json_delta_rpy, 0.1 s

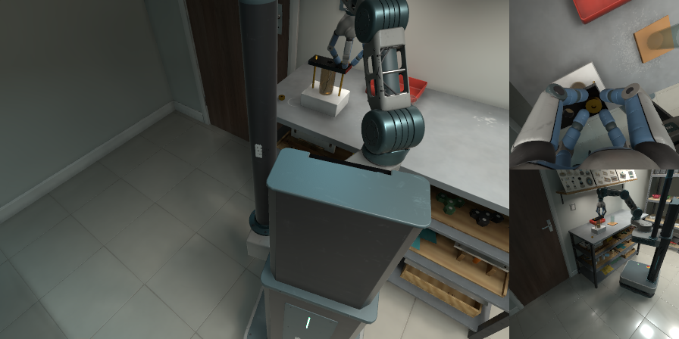R 587 81 1069, 0 0 -100, -100 -4 0, 34, tips 0 -27 157, 27 0 157, 0 26 157, -26 0 157. Base. Camera -452 12 1564, 63 28 -73, 36 -93 -5

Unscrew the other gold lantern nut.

{"arm": {"grip": 0.23}}
